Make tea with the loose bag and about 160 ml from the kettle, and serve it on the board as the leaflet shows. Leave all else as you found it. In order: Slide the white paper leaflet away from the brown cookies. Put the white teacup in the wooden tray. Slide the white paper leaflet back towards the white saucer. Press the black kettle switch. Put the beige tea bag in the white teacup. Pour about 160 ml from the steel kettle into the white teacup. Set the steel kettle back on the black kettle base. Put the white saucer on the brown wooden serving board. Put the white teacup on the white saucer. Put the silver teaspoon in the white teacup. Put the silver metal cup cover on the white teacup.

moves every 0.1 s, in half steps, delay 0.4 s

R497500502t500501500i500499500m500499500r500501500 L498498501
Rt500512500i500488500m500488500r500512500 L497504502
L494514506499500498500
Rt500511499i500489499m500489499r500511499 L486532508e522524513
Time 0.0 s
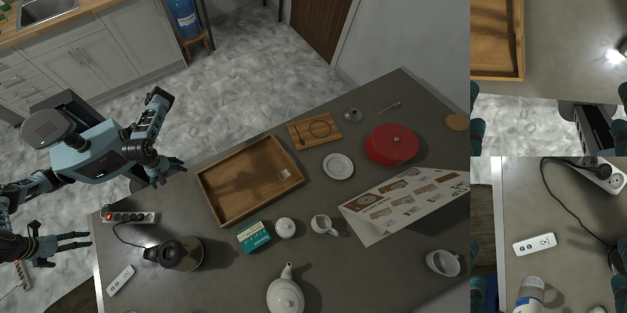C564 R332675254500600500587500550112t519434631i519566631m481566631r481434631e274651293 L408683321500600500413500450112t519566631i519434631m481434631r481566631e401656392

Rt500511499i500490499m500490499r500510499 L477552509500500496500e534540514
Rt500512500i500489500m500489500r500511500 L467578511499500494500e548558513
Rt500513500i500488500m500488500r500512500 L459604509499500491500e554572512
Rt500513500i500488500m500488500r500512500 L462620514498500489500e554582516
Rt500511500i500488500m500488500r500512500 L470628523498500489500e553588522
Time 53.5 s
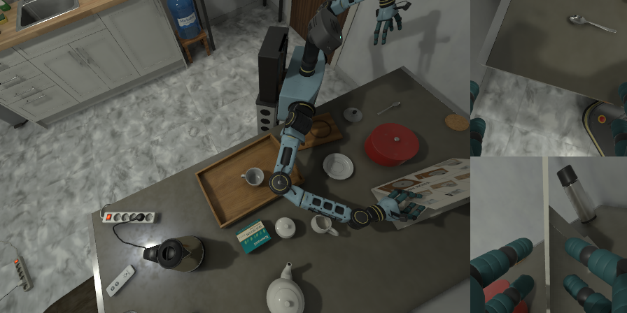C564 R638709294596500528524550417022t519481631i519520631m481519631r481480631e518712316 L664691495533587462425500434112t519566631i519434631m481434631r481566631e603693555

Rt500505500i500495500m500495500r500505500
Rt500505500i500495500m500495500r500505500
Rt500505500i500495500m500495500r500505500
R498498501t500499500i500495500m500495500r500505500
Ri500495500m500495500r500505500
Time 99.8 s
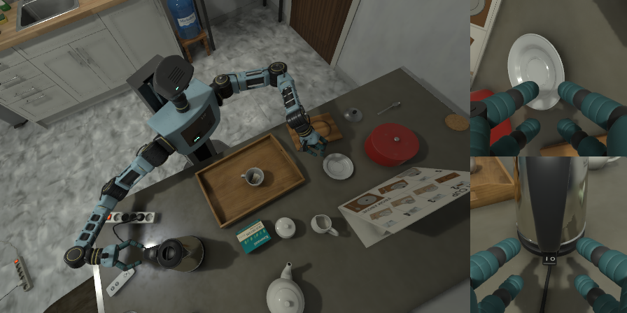C564 R369724249590543504505500400046t519469631i519531631m481531631r481469631e326722320 L571729360557575467432566533015t519515631i519484631m481485631r481516631e526696453

hold
L499500503
hold
R501498502
R507500503
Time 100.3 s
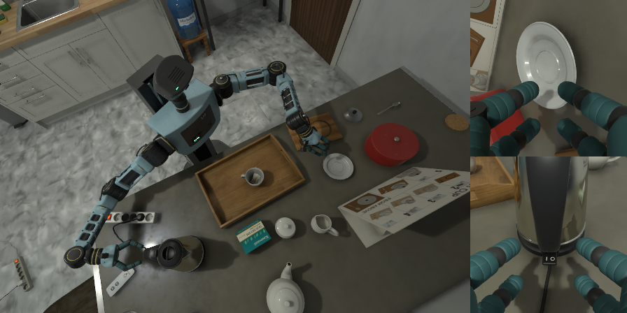C564 R369724249590543504505500400046t519469631i519531631m481531631r481469631e326722320 L574733361562570464440572535015t519515631i519484631m481485631r481516631e525698456

R515506502498502501500
R530514503
R543520502500504500500
R556526504500506500500
R560528503
R558528503499506498500
R550524502
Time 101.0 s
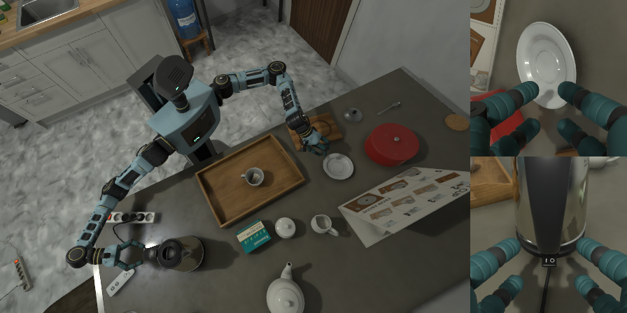C564 R371725249590543504504500400046t519469631i519531631m481531631r481469631e326723321 L574733361562570464440572535015t519515631i519484631m481485631r481516631e525698456

R542520503
R532514502
R523510503
R515506502
hold
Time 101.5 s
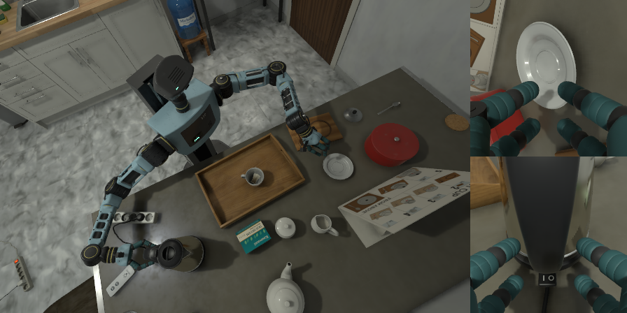C564 R382730249590543501501500400046t519469631i519531631m481531631r481469631e327726323 L574733361562570464440572535015t519515631i519484631m481485631r481516631e525698456

hold
hold
hold
Rt500505500i500495500m500495500r500505500
hold
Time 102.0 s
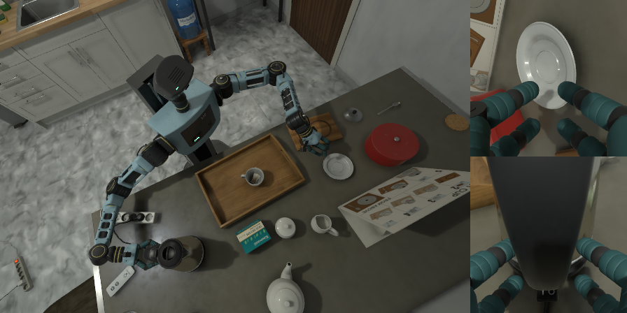C564 R386732250590543500500500400046t519469631i519531631m481531631r481469631e327726323 L574733361562570464440572535015t519515631i519484631m481485631r481516631e525698456

Rt500505500i500495500m500495500r500505500
Rt500506500i500495500m500494500r500505500
Rt500506500i500495500m500494500r500505500
Rt500506500i500495500m500494500r500505500
Rt500506500i500495500m500494500r500505500
Rt500506500i500495500m500494500r500499500
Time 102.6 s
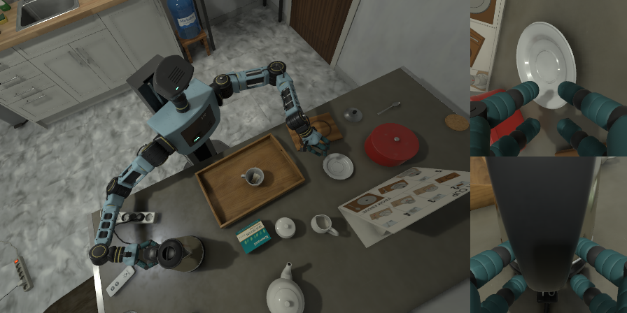C564 R386732250590543500500500400034t519476631i519525631m481526631r481474631e327726323 L574733361562570464440572535015t519515631i519484631m481485631r481516631e525698456

Rt500506500i500495500m500494500r500499500
Rt500506500i500495500m500500499
Rt500506500i500495500
Rt500504500i500495500
Rt500500499i500495500
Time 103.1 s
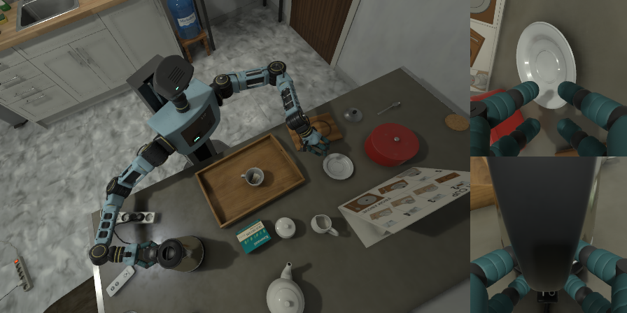C564 R386732250590543500500500400017t519485631i519518631m481519632r481476631e327726323 L574733361562570464440572535015t519515631i519484631m481485631r481516631e525698456

Ri500495500
Ri500495500
Ri500495500
Ri500495500
Rt500510495i500485492m500484494r500518494
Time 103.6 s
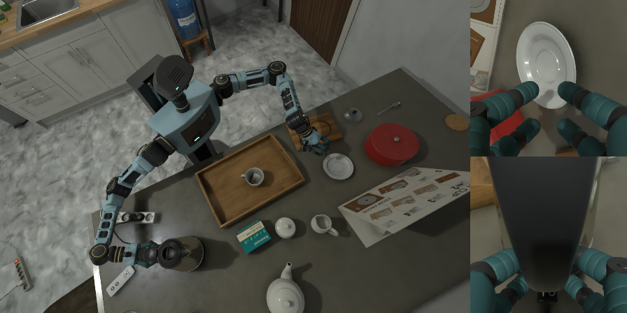C564 R386732250590543500500500400007t519489631i519512631m481520631r481476631e327726323 L574733361562570464440572535015t519515631i519484631m481485631r481516631e525698456

Rt500520489i500472480m500469484r500533484
Rt500524486i500467473m500463478r500539478
Rt500524486i500466472m500461475r500542475
Rm500460473r500543473
R497496502499500498500
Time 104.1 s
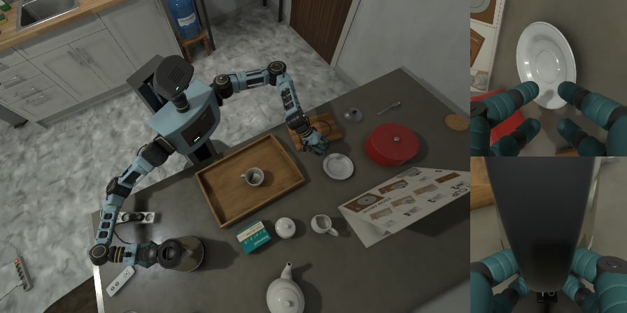C564 R386733250590543500501500400000t519492628i519503629m481517630r481479630e327726323 L574733361562570464440572535015t519515631i519484631m481485631r481516631e525698456

hold
hold
R497494502
R497488502
R498480501
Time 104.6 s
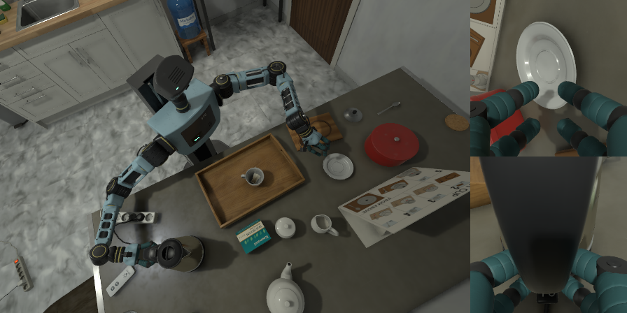C564 R386733250590544500501500400000t519493628i519503629m481517630r481479630e327726323 L574733361562570464440572535015t519515631i519484631m481485631r481516631e525698456

R499470503
R501456506499498498500e504496491
R502444508499498498500
R507434515498494501500
R515428521499490503500
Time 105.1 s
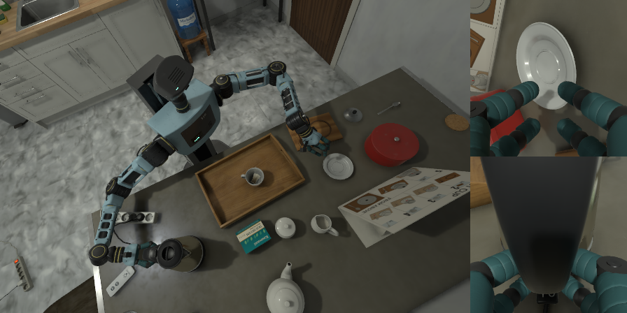C564 R386732249590544501501500400000t519493628i519503629m481517630r481479630e327726323 L574733361562570464440572535015t519515631i519484631m481485631r481516631e525698456

R526418531500486507500
R536418541499484510500
R548420553498482513500
R556428562498482513500e507478477
R564436571497480511500e508482479
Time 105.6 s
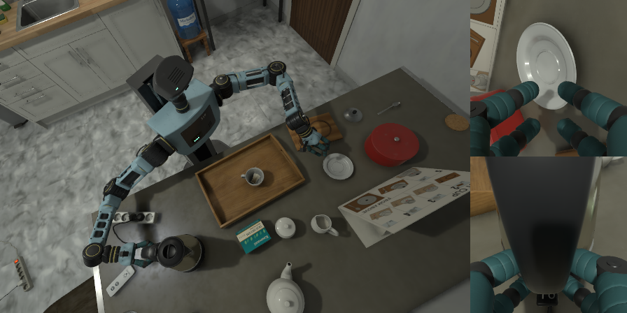C564 R388720252586551505506500400000t519492628i519503629m481517629r481479630e327722320 L574733361562570464440572535015t519515631i519484631m481485631r481516631e525698456

R569442575499482510500e508482479
R573448578498482508500e508482479
R574452579498484508500e510482478
R575458581498484508500
R576462583498484508500
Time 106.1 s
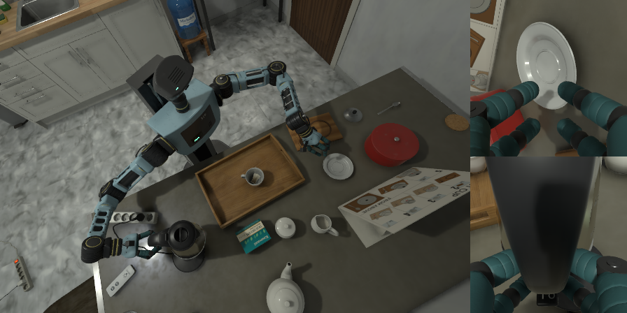C564 R398709262578561512516499401000t519492629i519503629m481517629r481479630e328716315 L574733361562570464440572535015t519515631i519484631m481485631r481516631e525698456

R577466585498484508500
R577470585498484508500
R579474585497482507500
R579482585498482508500
R578490583496482509500
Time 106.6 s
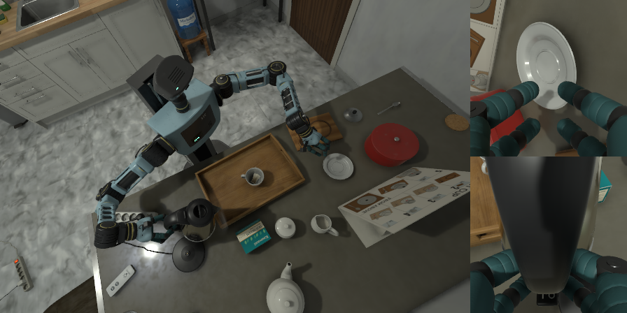C564 R414702279568570519527500404000t519492629i519503629m481517629r481479630e330710309 L574733361562570464440572535015t519515631i519484631m481485631r481516631e525698456

R575496581495482510500
R568506574494480513500
R561512566494480513500
R551516553493482516500
R541512541491484517500
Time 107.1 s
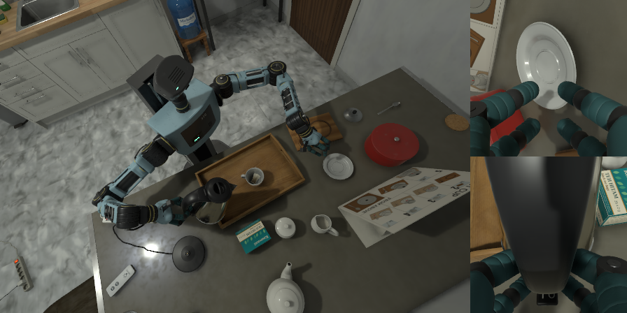C564 R429701294557578523538499408000t519493628i519503629m481517629r481479630e335701302 L574733361562570464440572535015t519515631i519484631m481485631r481516631e525698456

R529504529488488519500
R522492522487490522500
R517480516486494523500t499522487i501467474r501543472e549450477
R513472513487498522500e552446482
R511470510490500518500e548446490
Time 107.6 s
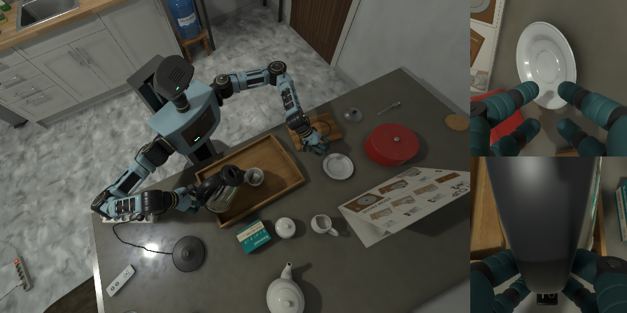C564 R437705303542588523548500413000t519493628i519503629m481517629r481479630e345692295 L574733361562570464440572535015t519515631i519484631m481485631r481516631e525698456

R510472508490500515500
R507476508495500510500
R503482505496500505500
R500486504498500501500
hold
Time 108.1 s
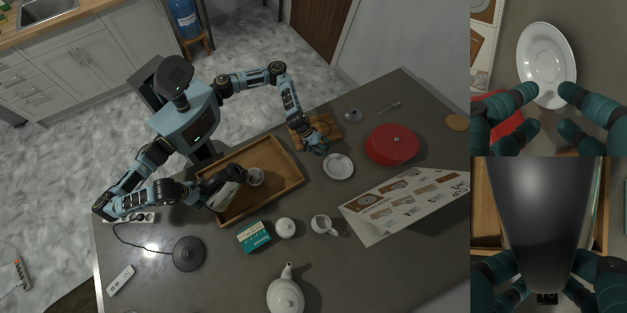C564 R440702305528595516550500413000t519493628i519503629m481517630r481479630e355681292 L574733361562570464440572535015t519515631i519484631m481485631r481516631e525698456

hold
hold
hold
R502488503500500500500
R504484507498500504500
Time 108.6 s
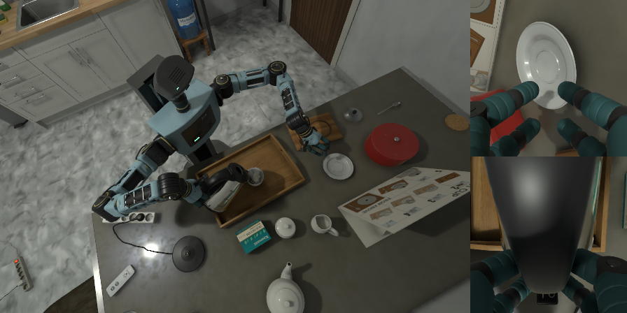C564 R440701305523597513550499414000t519493628i519503629m481517630r481479630e358678291 L574733361562570464440572535015t519515631i519484631m481485631r481516631e525698457

R508482509495500508500i501467474m501460472r501543472
R511482510495500510500
hold
R503488505498500504500
hold
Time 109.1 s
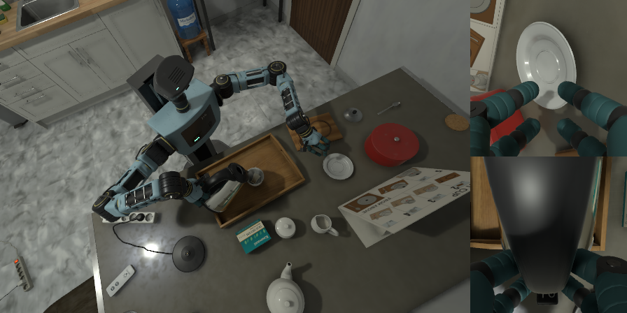C564 R441700306519598510550499414000t519493628i519503629m481517629r481479630e360676291 L574733361562570464440572535015t519515631i519484631m481485631r481516631e525698457

hold
hold
hold
hold
R501490506500500500500
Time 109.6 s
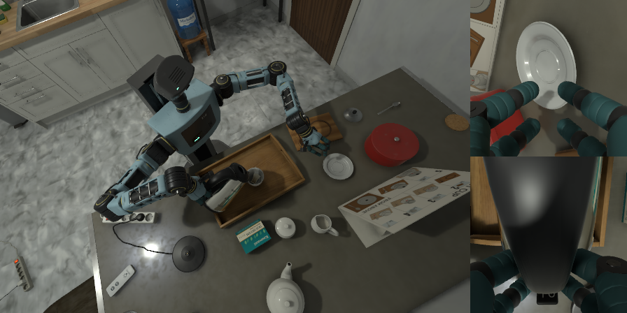C564 R442700306514599508550499414000t519493628i519503629m481517629r481479630e364673291 L574733361562570464440572535015t519515631i519484631m481485631r481516631e525698457

R504488507498500504500
R510486508495500508500
R511486510495500508500
R508488509496500505500t499521488i501468475r501543471
hold
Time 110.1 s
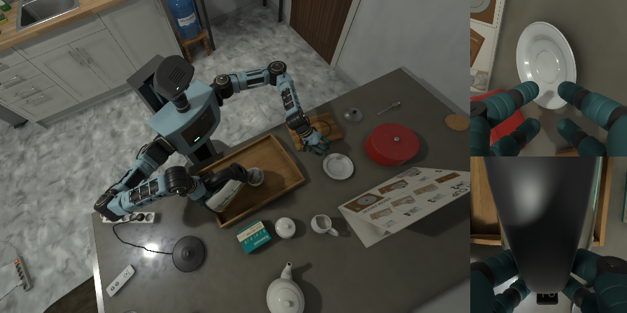C564 R442699307512599507550500414000t519493628i519503629m481517629r481479630e365673291 L574733361562570464440572535015t519515631i519484631m481485631r481516631e525698457

hold
hold
R498492501
hold
hold
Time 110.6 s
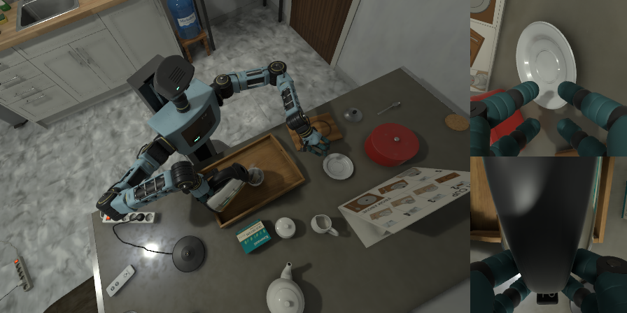C564 R444699307508600504550499414000t519493628i519503629m481517629r481479630e369670291 L574733361562570464440572535015t519515631i519484631m481485631r481516631e525698457

hold
R504490507498500504500
R511488510496500509500
R512488512495500510500
hold
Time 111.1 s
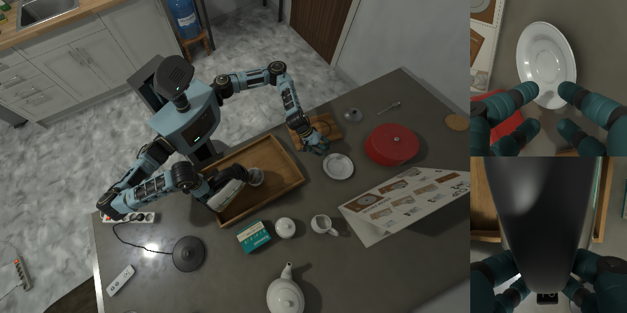C564 R444699307508600503550499414000t518493628i519503629m481517629r481479630e369670291 L574733361562570464440572535015t519515631i519484631m481485631r481516631e525698457

Ri501468475m501459471
hold
hold
hold
hold
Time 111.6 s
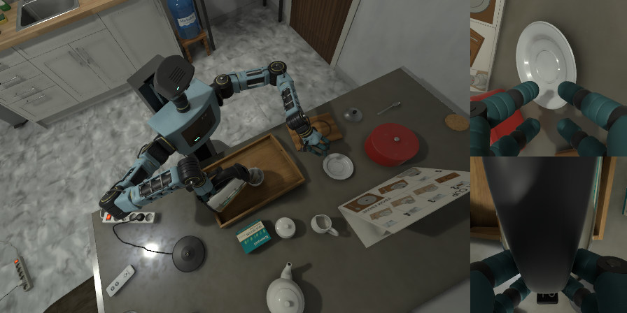C564 R445699308501600500550499414000t518493628i519503629m481517629r481479630e374667292 L574733361562570464440572535015t519515631i519484631m481485631r481516631e525698457

hold
R506492506498500504500
R511490510495500508500
R513490511495500510500
hold
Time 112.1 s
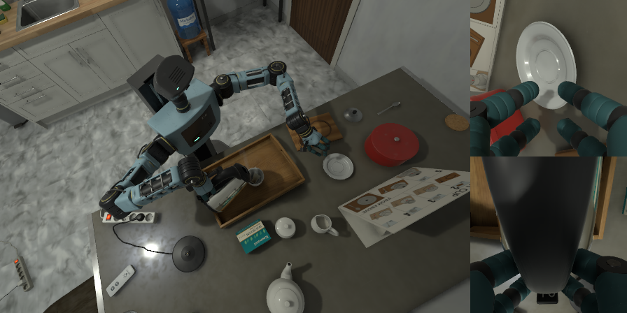C564 R445699308501600500550499414000t518493628i519503629m481517629r481479630e374667292 L574733361562570464440572535015t519515631i519484631m481485631r481516631e525698457

hold
R498492504501500497500
hold
Rt500520489i501468476m500459470r500543470
hold
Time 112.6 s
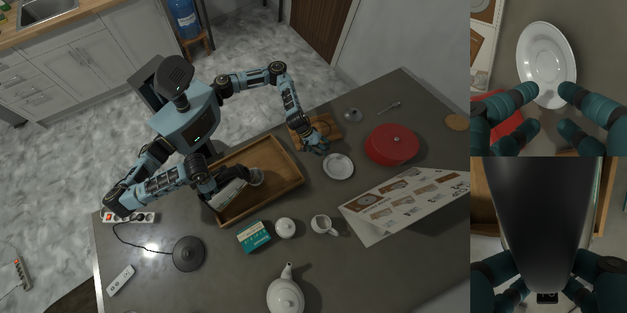C564 R447698309495600497550500414000t518493628i519503629m481517629r481479630e378664293 L574733361562570464440572535015t519515631i519484631m481485631r481516631e525698457

hold
R499492503
R502492503502500499500
R503492505500500500500
R503490505499500503500
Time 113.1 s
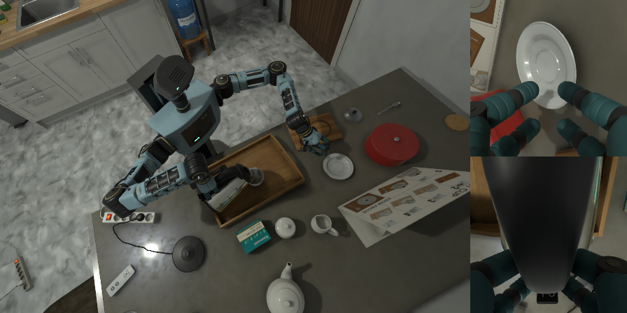C564 R447699309495600496550499414000t519492629i519503629m481517629r481479630e378664293 L574733361562570464440572535015t519515631i519484631m481485631r481516631e525698457

R504490507
R503490505498500501500
hold
R499492503
hold
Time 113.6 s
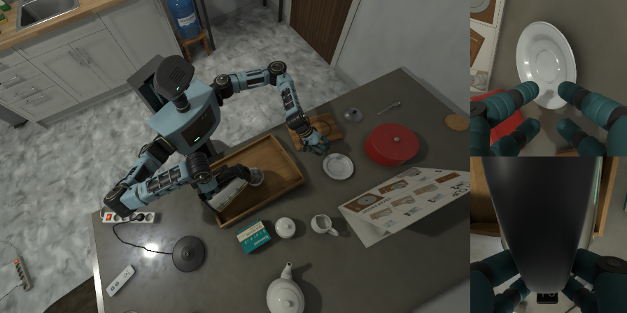C564 R448699310493600496550500414000t519492629i519503629m481517629r481479630e380663293 L574733361562570464440572535015t519515631i519484631m481485631r481516631e525698457

hold
hold
hold
hold
hold
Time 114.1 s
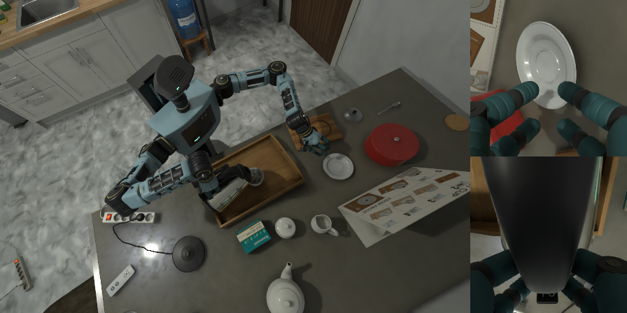C564 R448699310492600495550499414000t519492629i519503629m481517629r481479630e381663293 L574733361562570464440572535015t519515631i519484631m481485631r481516631e525698457

hold
hold
R499490503
R500488504502500499500i501469477
hold
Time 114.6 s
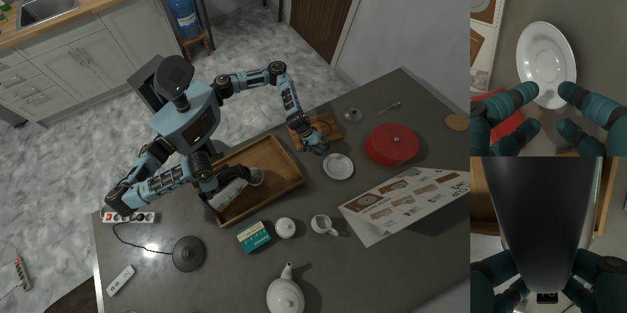C564 R448699310492600495550499414000t519492629i519503629m481517629r481479630e381663293 L574733361562570464440572535015t519515631i519484631m481485631r481516631e525698457

hold
hold
hold
hold
hold
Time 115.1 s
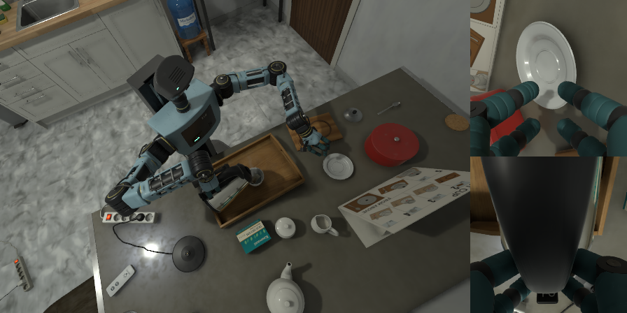C564 R448698310491599495550500414000t519492629i519503629m481517629r481479630e382663293 L574733361562570464440572535015t519515631i519484631m481485631r481516631e525698457

hold
R500488504500500500500
R503484505498500501500
R506482506498500504500e518482510
R507480508498500504500e518478515
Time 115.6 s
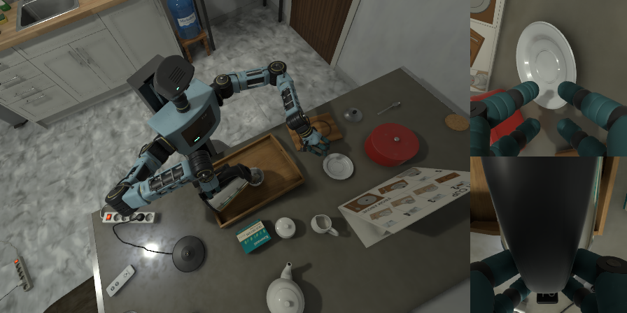C564 R448698310491599495550500414000t519492629i519503629m481517629r481479630e382663293 L574733361562570464440572535015t519515631i519484631m481485631r481516631e525698457

R507480508498500504500e518474517
R507480508t499520490i501469477m501459469r501543469e516476518
R504484507498500501500e511482514
Re508488509
R499490503
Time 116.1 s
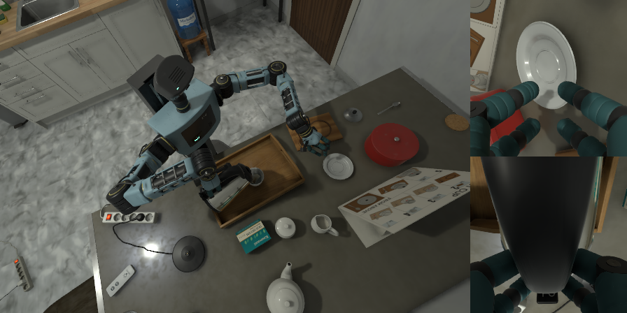C564 R450697311488599493550500414000t519493629i519503629m481517629r481479630e384660295 L574733361562570464440572535015t519515631i519484631m481485631r481516631e525698457

hold
hold
hold
hold
hold
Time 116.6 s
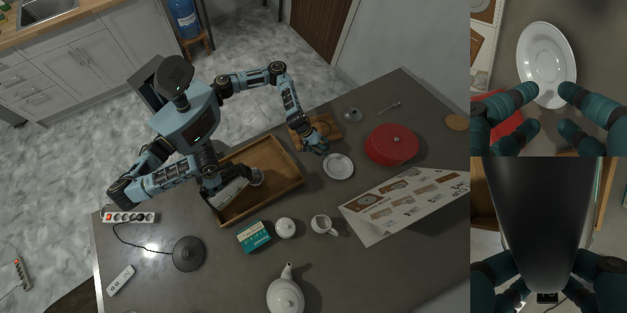C564 R450696311486599491550500414000t519493629i519503629m481517629r481479630e385657297 L574733361562570464440572535015t519515631i519484631m481485631r481516631e525698457

hold
hold
hold
R499490503
R500490504500500500500
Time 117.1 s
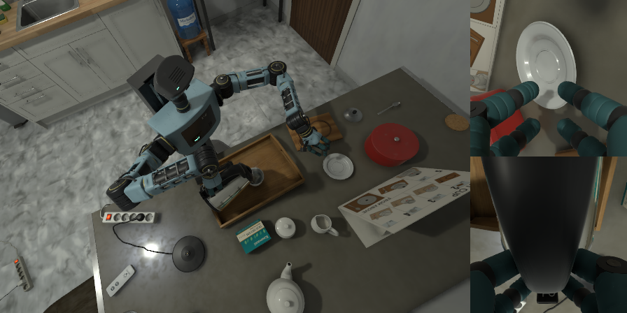C564 R450696311486599491550500414000t519493629i519503629m481517629r481479630e385657297 L574733361562570464440572535015t519515631i519484631m481485631r481516631e525698457

hold
hold
hold
hold
hold
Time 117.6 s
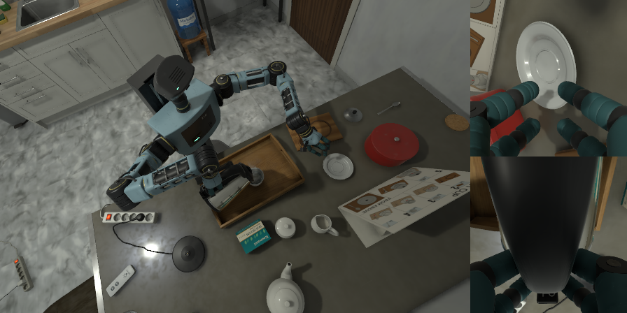C564 R450695311485599491550500414000t519493629i519503629m481517629r481479630e386657297 L574733361562570464440572535015t519515631i519484631m481485631r481516631e525698457

hold
hold
hold
hold
hold
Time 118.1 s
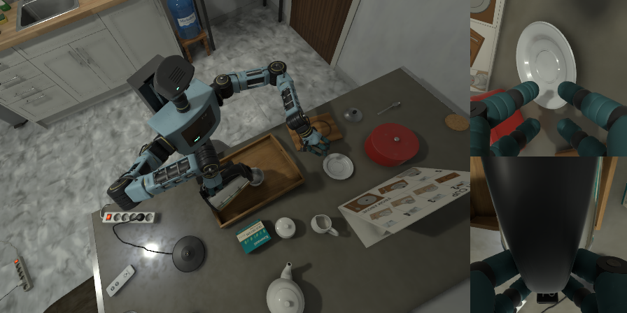C564 R451695311485598491550500414000t519493629i519503629m481517629r481479630e386657297 L574733361562570464440572535015t519515631i519484631m481485631r481516631e525698457

hold
hold
hold
Ri500470478
hold
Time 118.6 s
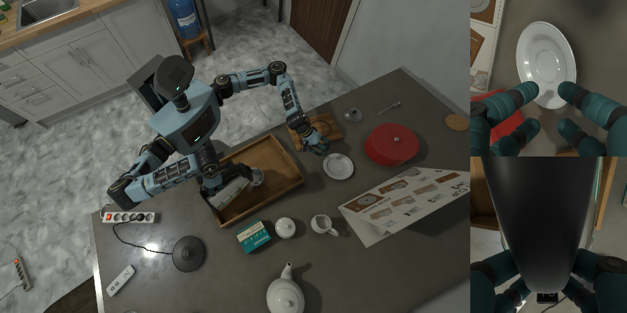C564 R451695311485598491550500414000t519493629i519503629m481517629r481479630e386657297 L574733361562570464440572535015t519515631i519484631m481485631r481516631e525698457

hold
hold
hold
R502488503500500500500
R503484505498500501500e512484512
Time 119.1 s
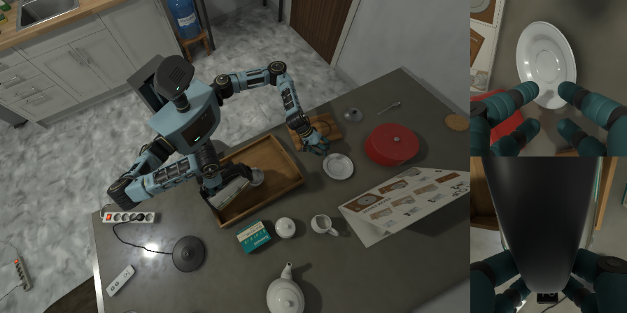C564 R451695311485598491550500414000t519493629i519503629m481517629r481479630e386657297 L574733361562570464440572535015t519515631i519484631m481485631r481516631e525698457

R507482508498500504500e516478518
R507480508498500504500e515474521
Re515482517
hold
hold
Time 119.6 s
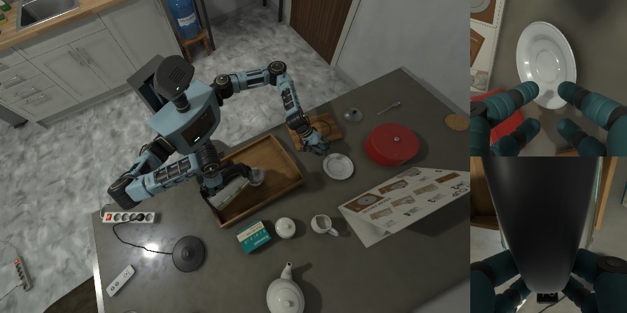C564 R451694312483598490550500414000t519493629i519503629m481517629r481479630e387655299 L574733361562570464440572535015t519515631i519484631m481485631r481516631e525698457

R497494502
R485508495505500490500
R474522488511500479500
R464526482516500472500
R457520479519500465500
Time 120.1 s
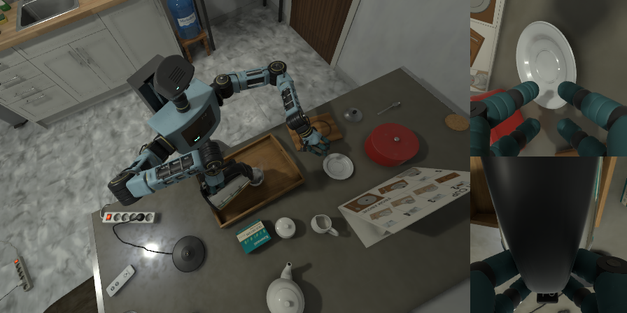C564 R452693312482598489550500414000t519493629i519503629m481517629r481479630e388653300 L574733361562570464440572535015t519515631i519484631m481485631r481516631e525698457

R458510481519500465500
R464502482520500467500
R475496489515500475500
R485494495
hold
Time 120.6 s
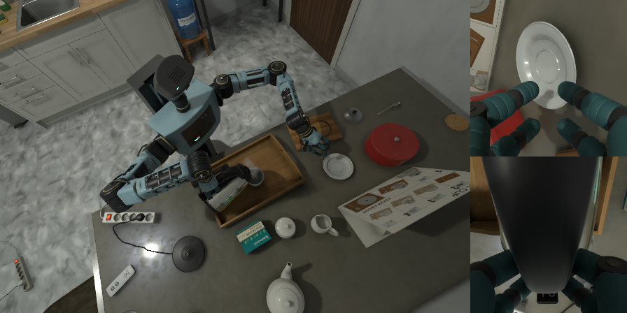C564 R446699308499600499550499414000t519493629i519504629m481517629r481479630e375661295 L574733361562570464440572535015t519515631i519484631m481485631r481516631e525698457

hold
hold
hold
hold
hold
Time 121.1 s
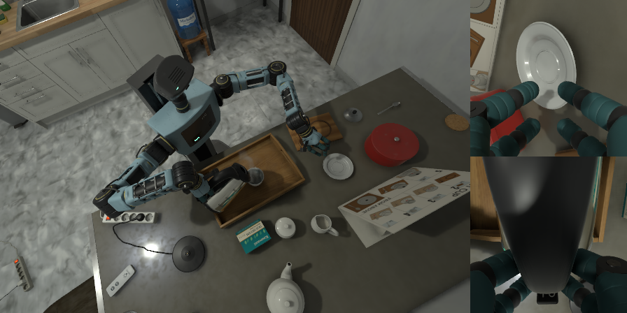C564 R444699307507600503550499414000t519493629i519504629m481517629r481479630e368666293 L574733361562570464440572535015t519515631i519484631m481485631r481516631e525698457

hold
hold
hold
Rt500519490i500470479m500458468
hold
